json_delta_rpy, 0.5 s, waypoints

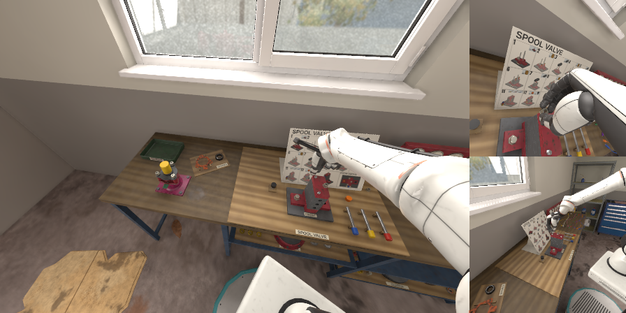R 577 161 247, 0 0 -100, 99 -11 0, 9, tips 22 53 175, 34 84 177, 9 83 177, -14 61 79, -31 59 72. Base. Camera 6 203 807, 56 40 -73, 58 -82 0

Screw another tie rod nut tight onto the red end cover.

{"arm": {"position": {"x": 8.1, "y": -34.2, "z": -13.2}, "rotation": {"roll": -0.4, "pitch": 0.2, "yaw": 3.8}, "grip": 0.00, "thumb": {"thumb_x": 0.0, "thumb_y": 5.7, "thumb_z": -1.7}, "index": {"index_x": -0.5, "index_y": -2.2, "index_z": -0.6}, "middle": {"middle_x": -0.1, "middle_y": -3.3, "middle_z": -1.2}, "ring": {"ring_x": -0.2, "ring_y": 0.4, "ring_z": -0.5}, "little": {"little_x": 0.6, "little_y": -0.1, "little_z": 0.1}}}
